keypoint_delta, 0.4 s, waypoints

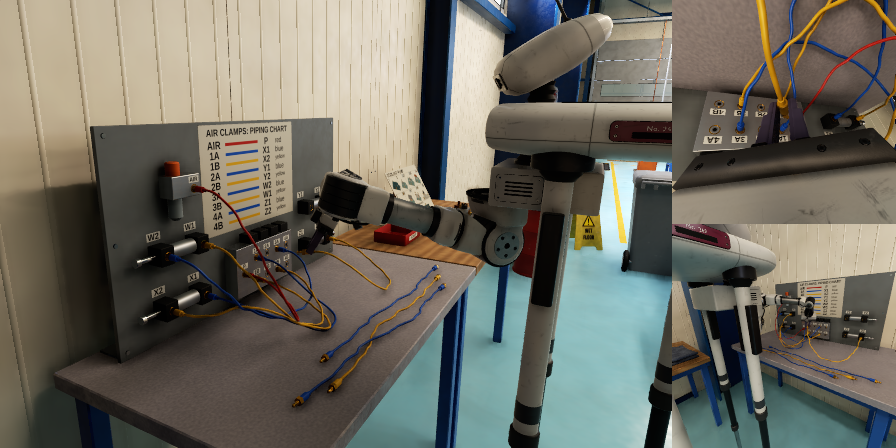R -73 408 1318, -49 87 -5, 7 -2 -100, 14. Base. Camera 1443, 0 24 97, 100 -1 0

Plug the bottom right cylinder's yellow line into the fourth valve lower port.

R468509592509499527494500555 B500500500
